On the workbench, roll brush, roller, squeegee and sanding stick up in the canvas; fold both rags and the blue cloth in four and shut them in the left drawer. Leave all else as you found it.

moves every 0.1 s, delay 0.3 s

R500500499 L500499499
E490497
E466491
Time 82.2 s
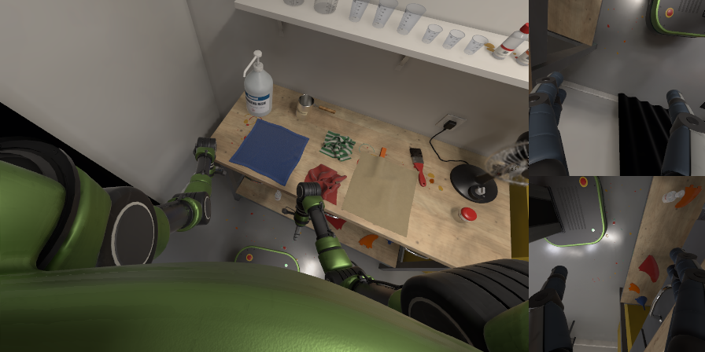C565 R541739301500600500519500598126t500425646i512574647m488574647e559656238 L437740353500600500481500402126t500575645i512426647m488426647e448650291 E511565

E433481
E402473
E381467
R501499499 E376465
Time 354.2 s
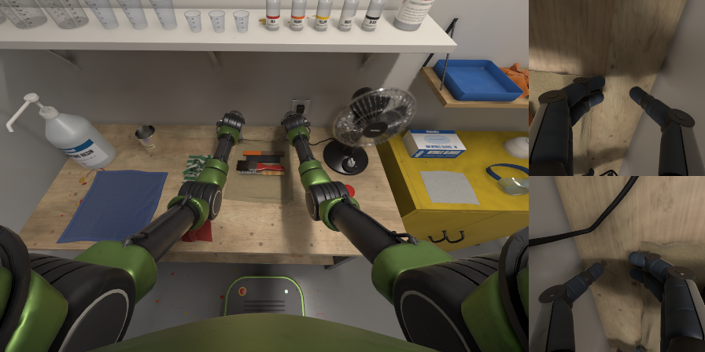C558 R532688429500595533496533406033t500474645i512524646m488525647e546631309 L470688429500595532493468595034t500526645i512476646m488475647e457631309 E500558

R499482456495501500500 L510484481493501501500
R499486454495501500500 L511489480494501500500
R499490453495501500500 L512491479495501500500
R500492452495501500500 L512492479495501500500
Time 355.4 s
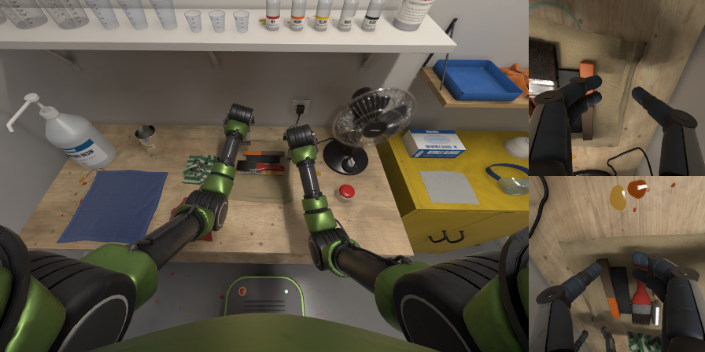C558 R532674386500599517490517402038t500472645i512527647m488527647e549650281 L482677412500599512498488599038t500528646i512473647m488473647e461635304 E500558

R514499454495505501500 L523503484494501500500
R517499455494506501500 L524504485493501500500
R519500458494507500500 L524506487493502500500
R520502463494506500500 L522509490493502500500
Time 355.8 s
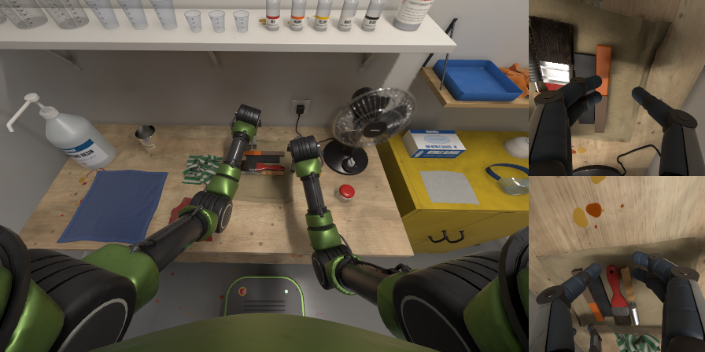C558 R535674371500599512485512402038t500472645i512527647m488527647e551654270 L488678407500600507499493600038t500528646i512473647m488473647e464636303 E500558

R520504470494505500500 L518512492494501500500
R518506479495504500500 L513513495495501500500
R515506487496503500500 L508511497
R509504493498502500500 L504507498
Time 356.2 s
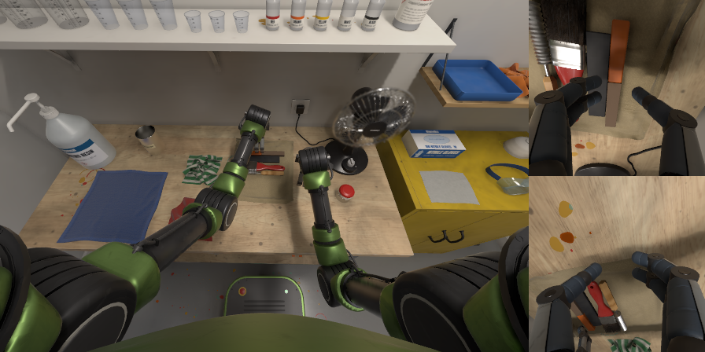C558 R542674355500600505477504403038t500472645i512527647m488527647e554657260 L497680402500600497501503600038t500528646i512473647m488473647e468634304 E500558

R504501497
hold
hold
hold
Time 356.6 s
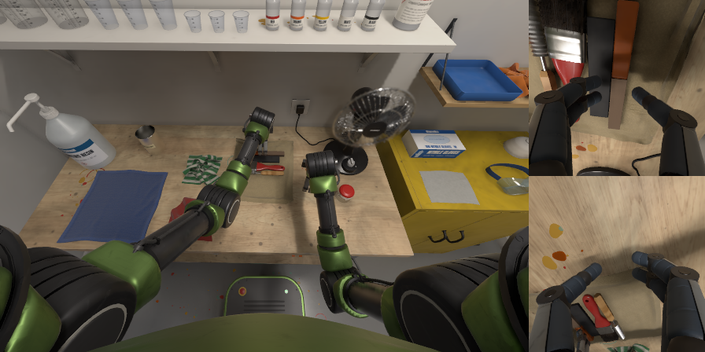C558 R547676351500600500474500404038t500472645i512527647m488527647e555657257 L500684401500600494502506600038t500528646i512473647m488473647e470632306 E500558

L499503500499500500500
L499507500
L499510500
L500510499
L500510499500499500500
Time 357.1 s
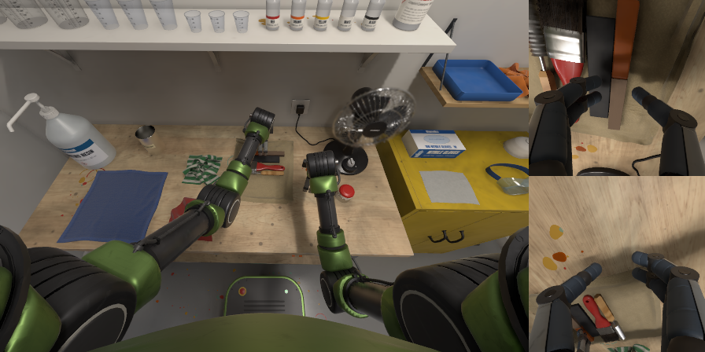C558 R547676351500600500473500404038t500472645i512527647m488527647e555657257 L500685401500600493502507600038t500528646i512473647m488473647e470632306 E500558

L500509499
L499506499
L499503499
hold
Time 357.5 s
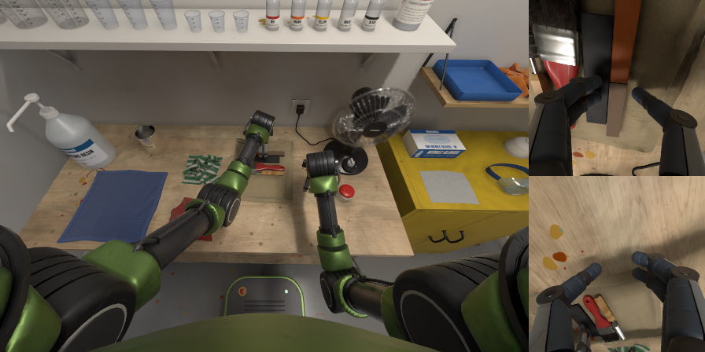C558 R547676351500600500473500404038t500472645i512527647m488527647e555657257 L501689401500600493501507600038t500528646i512473647m488473647e470631306 E500558

hold
Lt500496500i500504500m500504500
Lt500495500i500505500m500505500
Lt500495500
Lt500495500i500505500m500505500
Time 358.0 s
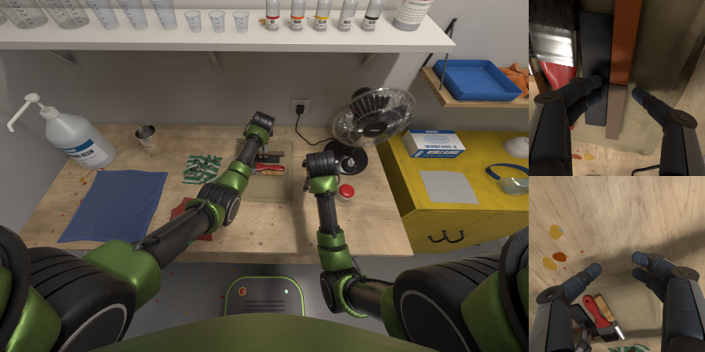C558 R547676351500600501473500404038t500472645i512527647m488527647e555657257 L501690402500600493501507600038t500528646i512473646m488473646e470631307 E500558

Lt500495500i500505500m500505500
Lt500499500i500505500m500505500
Lt500501500i500505500m500506500
Li500505500
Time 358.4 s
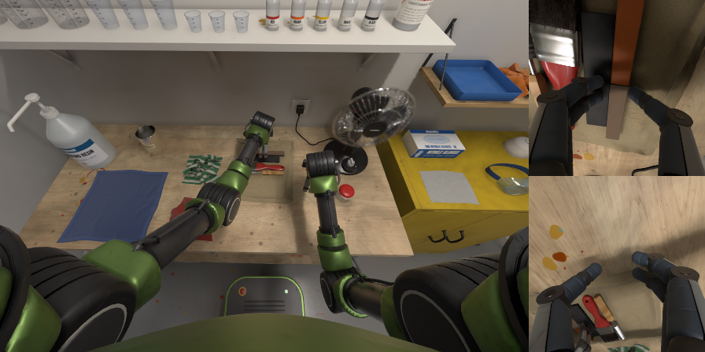C558 R547676351500600501473500404038t500472645i512527647m488527647e555657257 L501690402500600492501508600030t500523646i512475647m488475647e470631307 E500558

Li500505500
Li500505500m500507499
Li500505500m500507499
Li500506500m500508499
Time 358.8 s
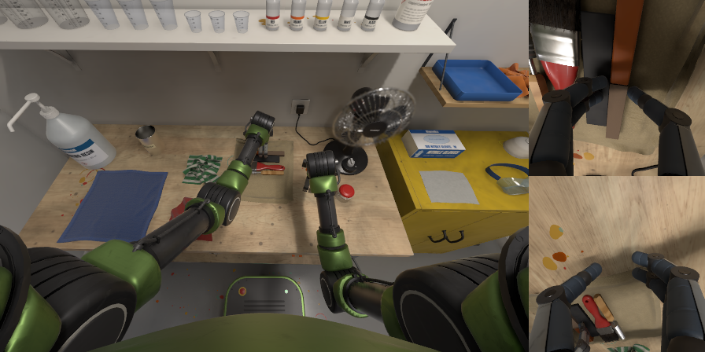C558 R547676351500600501473500404038t500472645i512527647m488527647e555657257 L501690402500600492501508600027t500523646i512481647m488475647e470631307 E500558

hold
Li500506500m500506500
Li500507499m500505500
Li500508499m500505500
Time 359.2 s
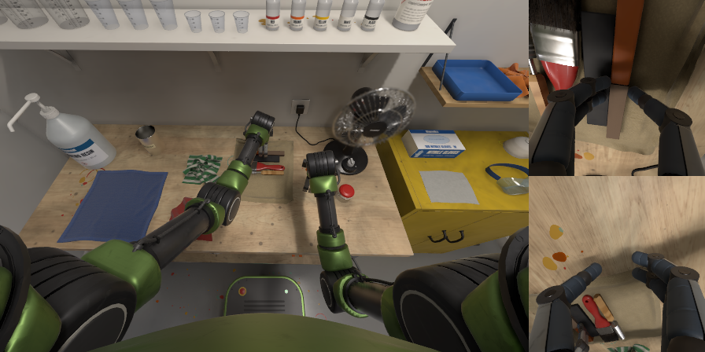C558 R547676351500600501473500404038t500472645i512527647m488527647e555657257 L501690402500600492501508600023t500523646i512484647m488481647e470630307 E500558

Li500505500m500504501
Lt500498500i500501500m500501500
Lt500494498i500504498m500503498
Lt500492498m500503498
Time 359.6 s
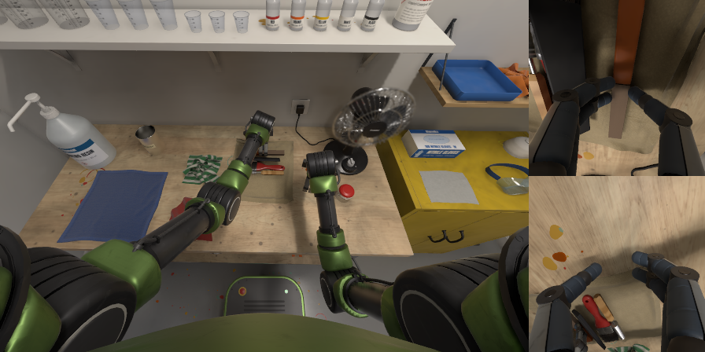C558 R547676351500600501473500404038t500472645i512527647m488527647e555657257 L501690402500600493501507600018t500524646i512489647m488487647e470630308 E500558

Lt500493498
hold
L499503498
L499504498500500499500
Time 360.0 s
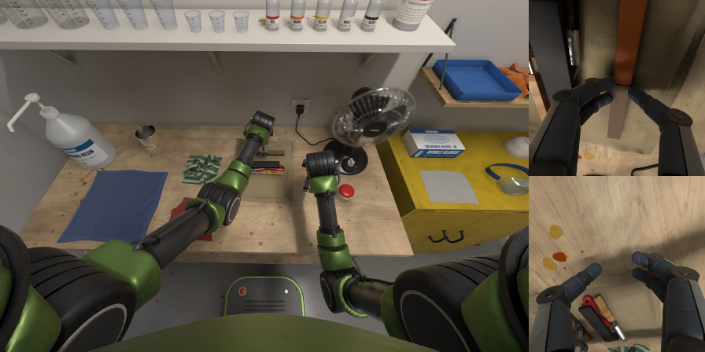C558 R547676351500600501473500404038t500472645i512527647m488527647e555657257 L501690402500600493501507600017t500523646i512490646m488488646e470631307 E500558

hold
hold
hold
hold
hold
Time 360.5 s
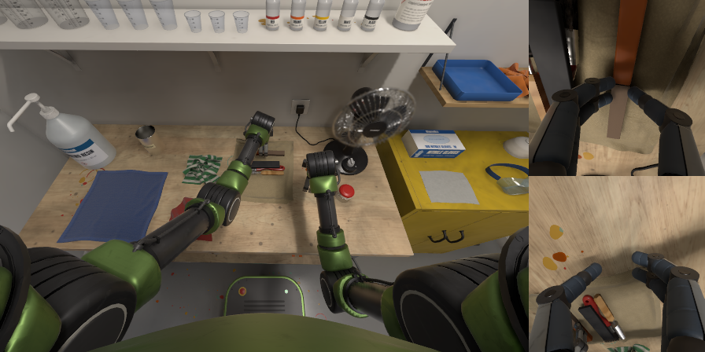C558 R547676351500600501473500404038t500472645i512527647m488527647e555657257 L501690402500600493501507600017t500523646i512489646m488488646e470631307 E500558

L498504498
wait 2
L499503498501501500500t500497499i500502499m500502499
L499503499t500499500i500500501m500500501
L499503499502501500500t500502500i500499500m500498500
L499502500t500503500i500497500m500497500
Lt500503500i500496500m500496500
L499500500502500501500t500506500i500488500m500488500
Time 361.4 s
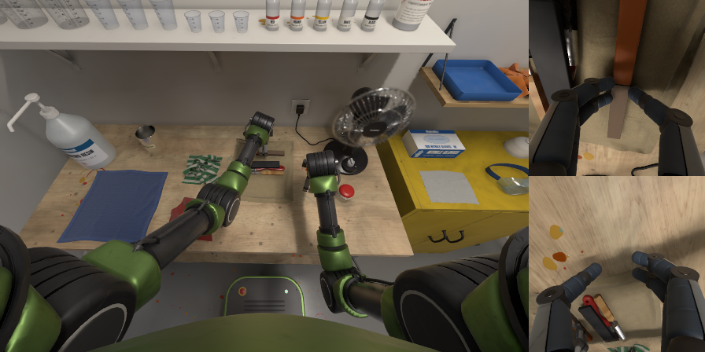C558 R547676351500600501473500404038t500472645i512527647m488527647e555657257 L501690402500600494502506600018t500523646i512489646m488488646e470631307 E500558

Li500487500
Lt500501500i500491500
Lt500497500
hold
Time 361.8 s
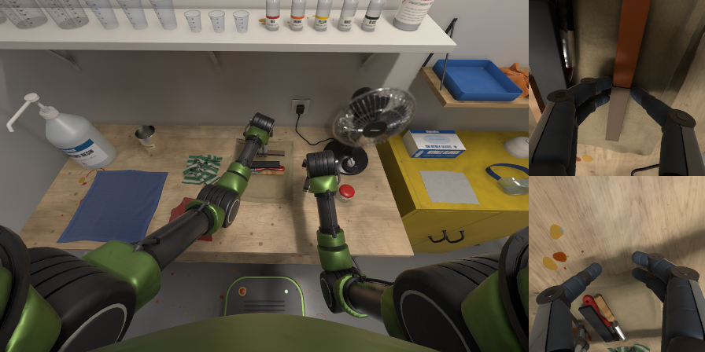C558 R547676351500600500473500404038t500472645i512527647m488527647e555657257 L501691402500600495502505600028t500528646i512483646m488482647e470632306 E500558

hold
L500500500502501499500
L501501501503501499500
L500501500503500499500
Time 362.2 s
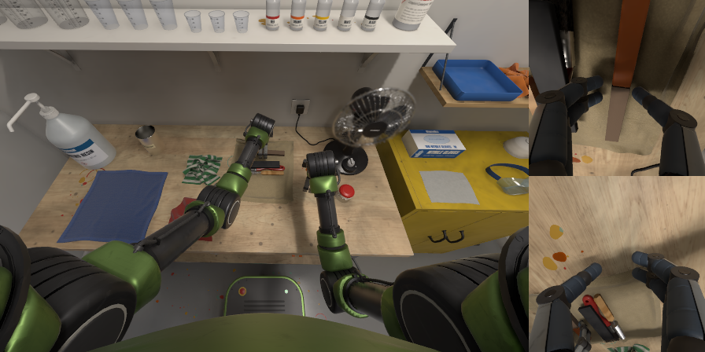C558 R547676351500600500473500404038t500472645i512527647m488527647e555657257 L500691402499600497502503600037t500528646i512474646m488474647e470632305 E500558

hold
hold
hold
Lt500494500i500504500m500505500
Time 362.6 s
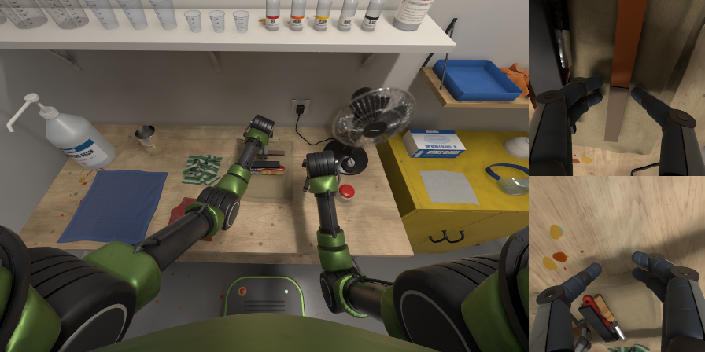C558 R547676351500600500473500404038t500472645i512527647m488527647e555657257 L501691403500600499503501600036t500527646i512474646m488474647e470633304 E500558

hold
L500499499501500500500t500494500i500504501m500505500
Lt500494500i500504501m500505500
L500500499t500494500i500505500m500505500
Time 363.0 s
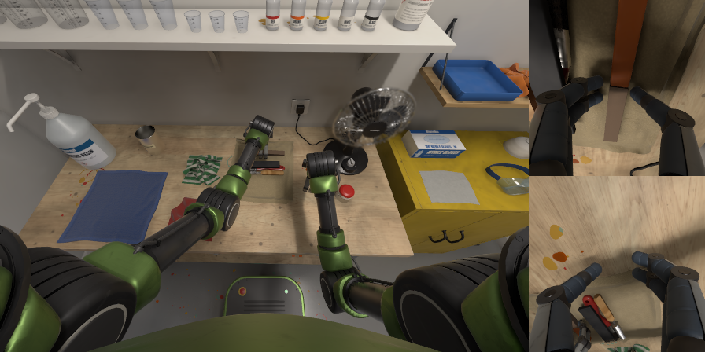C558 R547676351500600500473500404038t500472645i512527647m488527647e555657257 L501691403500600500502500600031t500524646i512476646m488476647e469633304 E500558

Lt500494500i500506500m500505500
Lt500500499i500503500m500500499
Lt500494497i500504498m500505498
Lt500489495i500508497m500509497
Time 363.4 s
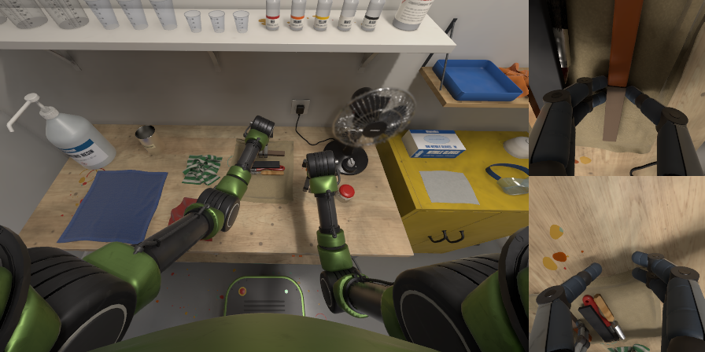C558 R547676351500600500473500404038t500472645i512527647m488527647e555657257 L501691403500600500502500600021t500519646i512480647m488480647e470633304 E500558

Lt500485494i500510496m500511496
hold
L500498499t500487496m500511497
L500496499
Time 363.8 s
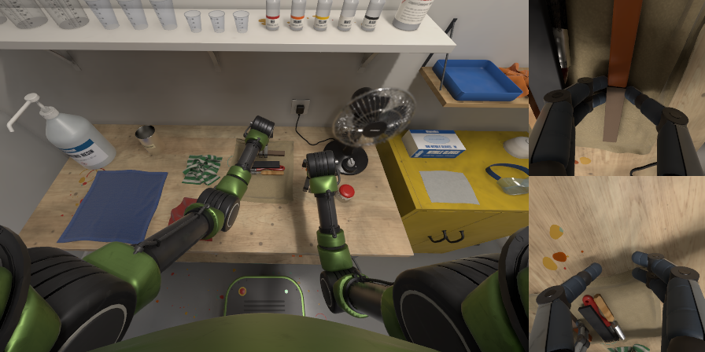C558 R547676351500600500473500404038t500472645i512527647m488527647e555657257 L501691403500600500502500600019t500518645i512481647m488481646e470633304 E500558

L500492499i500511497
L499488498
L499485497500500501500
L499485494
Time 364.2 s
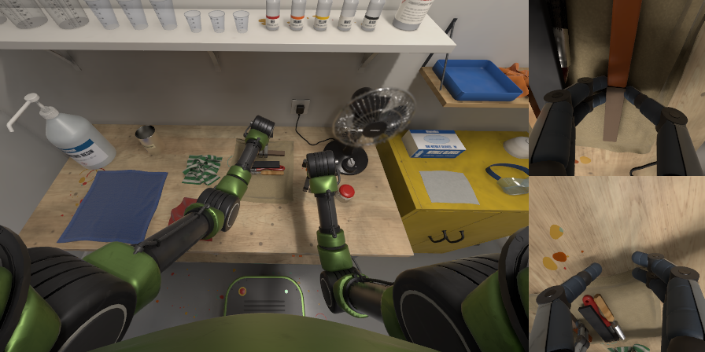C558 R547676351500600500473500404038t500472645i512527647m488527647e555657257 L501691403500600500502500600019t500517645i512481647m488481647e470633304 E500558

L499485491
L498488488
L498490486
L499492485500499500500
